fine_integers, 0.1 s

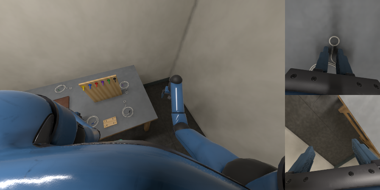R 555 -120 182, 0 0 -100, 0 100 0, 94. L 231 617 23, 0 0 -100, 94 33 0, 22. Base. Camera 98 14 894, 52 11 -85, 20 -98 0
55527,-11974,18180,0,-31413,1,9400,23068,61677,2338,-18197,-25569,-14,2238,0,0,0

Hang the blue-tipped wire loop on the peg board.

55531,-11965,18176,0,-31414,2,9400,23072,61650,1455,-18196,-25569,-32,2238,-6,24,-5
